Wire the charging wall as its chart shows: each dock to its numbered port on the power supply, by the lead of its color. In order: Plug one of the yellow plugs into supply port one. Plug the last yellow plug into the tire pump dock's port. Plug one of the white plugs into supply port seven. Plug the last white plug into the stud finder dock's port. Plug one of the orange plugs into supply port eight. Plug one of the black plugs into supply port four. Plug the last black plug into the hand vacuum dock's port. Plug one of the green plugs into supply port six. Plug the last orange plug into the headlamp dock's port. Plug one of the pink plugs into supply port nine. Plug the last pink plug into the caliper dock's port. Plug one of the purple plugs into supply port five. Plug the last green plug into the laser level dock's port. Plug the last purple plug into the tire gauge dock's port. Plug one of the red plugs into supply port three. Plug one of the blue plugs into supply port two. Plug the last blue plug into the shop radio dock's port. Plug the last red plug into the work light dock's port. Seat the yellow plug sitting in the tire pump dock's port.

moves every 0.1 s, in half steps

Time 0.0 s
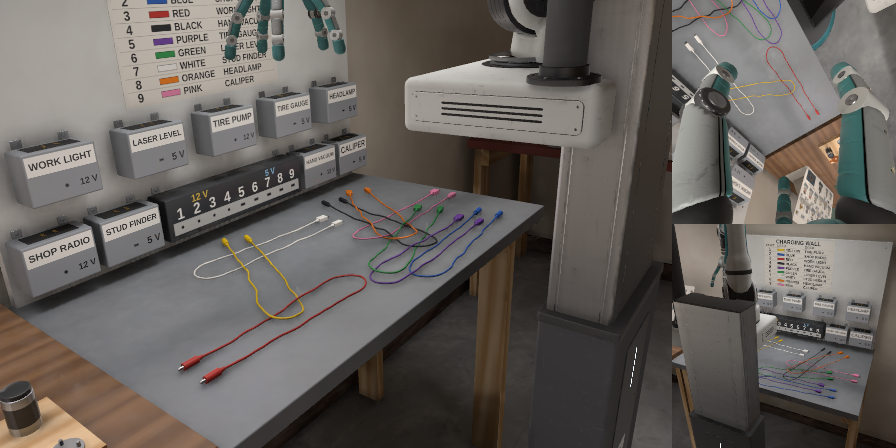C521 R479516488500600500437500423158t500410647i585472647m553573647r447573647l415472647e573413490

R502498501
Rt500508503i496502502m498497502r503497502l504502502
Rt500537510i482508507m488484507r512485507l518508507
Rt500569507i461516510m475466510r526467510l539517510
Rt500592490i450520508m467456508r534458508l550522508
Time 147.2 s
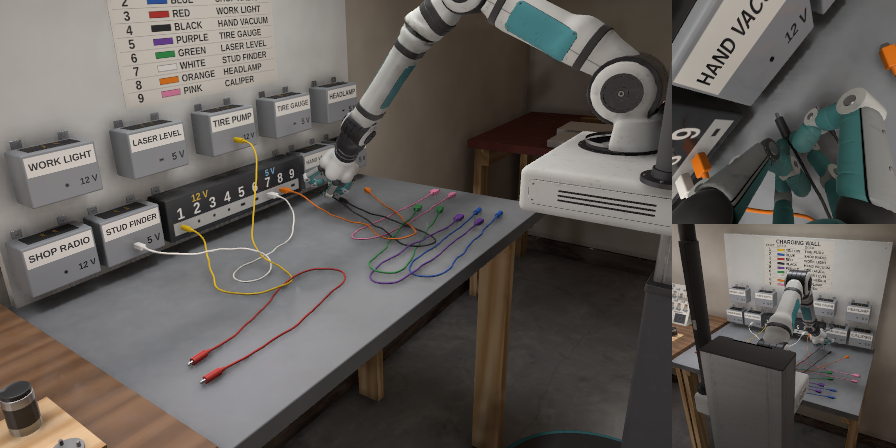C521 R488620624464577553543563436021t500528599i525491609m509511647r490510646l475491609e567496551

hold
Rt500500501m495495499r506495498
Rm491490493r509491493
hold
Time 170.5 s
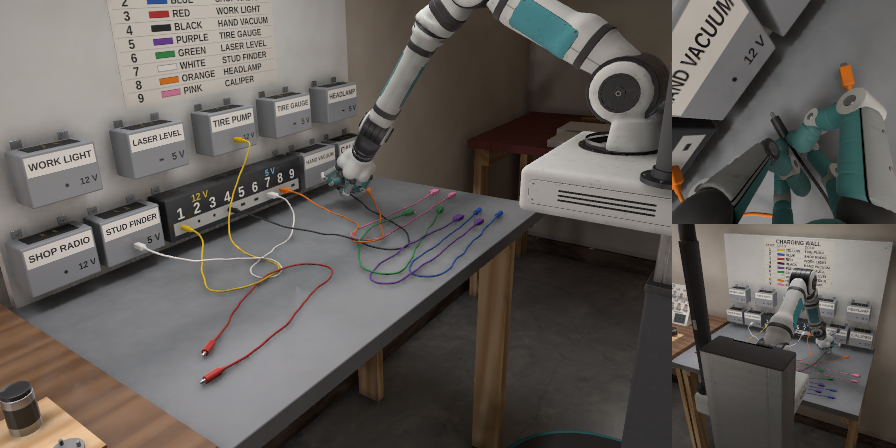C521 R500621629466577554541564435017t500528600i525491609m509506642r491507643l475491608e572493554

hold
hold
hold
hold
R503498499499500502500m490493492r510492492
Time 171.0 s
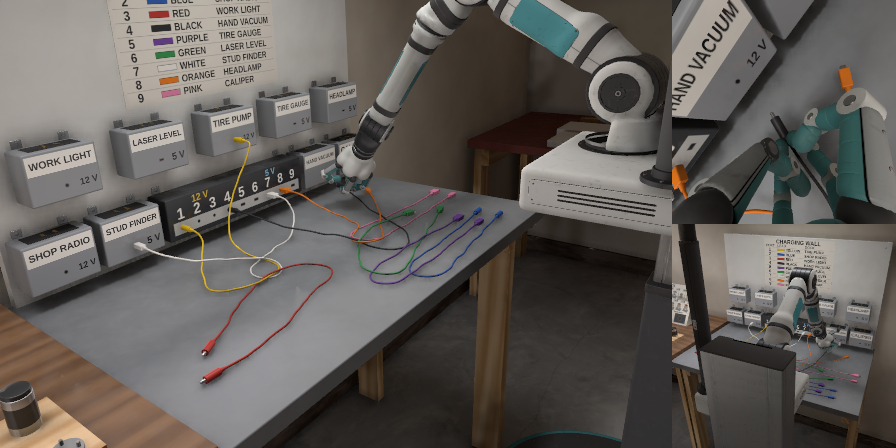C521 R500620629466577554542564435017t500528600i525491609m509506642r491507643l475491608e572493554

hold
Rr509493493
Rm492498496r509498496
Rm492500497r508500497
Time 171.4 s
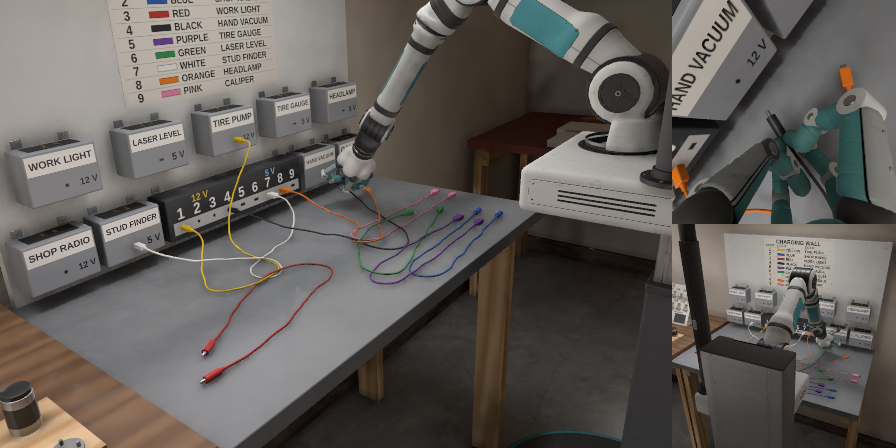C521 R500620629466577554541564435014t500528600i525491609m508501638r491502640l475491608e572493554

Rm492501498
Rr509500497
hold
hold
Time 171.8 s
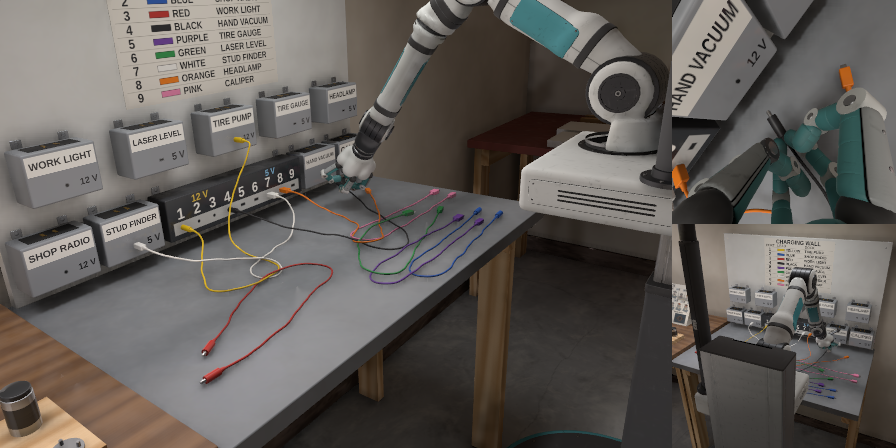C521 R500620629466577554541564435015t500528600i525491609m508502639r491503641l475491608e572493554

R515490492498494499500
R527480484495486496500
R541468473493478496500
R546466469491474495500
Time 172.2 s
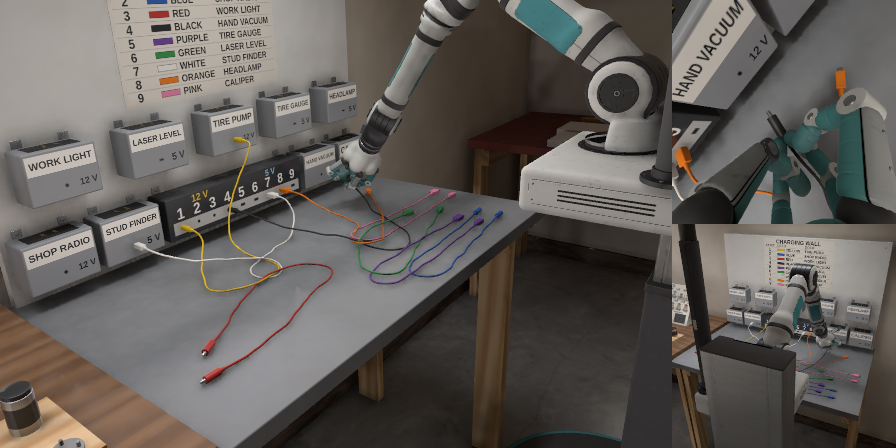C521 R505616626462579548549561438014t500528600i525491609m508502639r491503641l475491608e577487553

R538472475491480495500
R527482482493486496500
R524488485495488496500
R521488488496490499500
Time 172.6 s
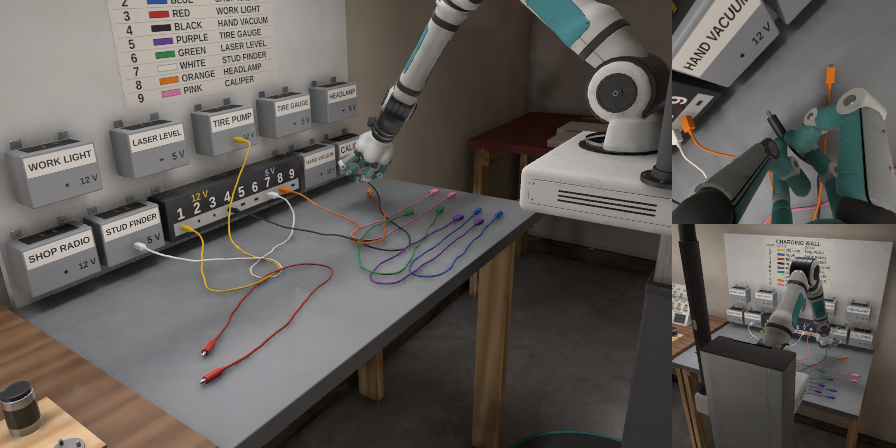C521 R511611621460583539559556442015t500528600i525491609m508502639r491503641l475491608e584481551

R521486488496490499500
R527482484496486499500
R541472473494478498500
R550464464491472497500
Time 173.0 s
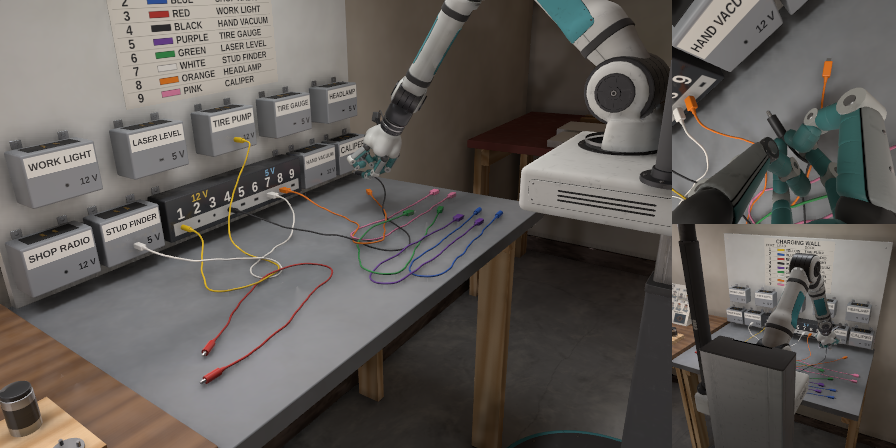C521 R515608618458585533565553446015t500528600i525491609m508502639r491503641l475491608e589476549

R550462464492472493500
R544468468492476491500
R535478478494482492500
R523486487496488492500
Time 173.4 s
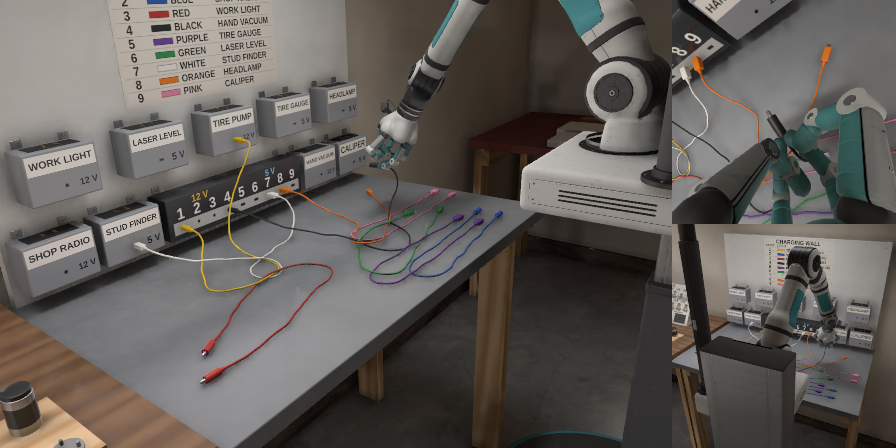C521 R525600610457588520577548457015t500528600i525491609m508502639r491503641l475491608e597469545

R511492491
R505496497
hold
hold
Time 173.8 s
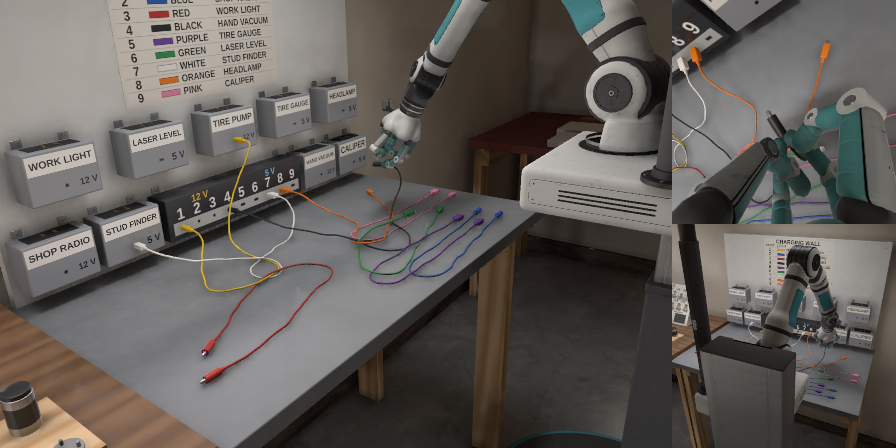C521 R527599609458589517579545459015t500528600i525491609m508502639r491503641l475491608e598469545

B501501500
B504508500
B508520500
B513532500
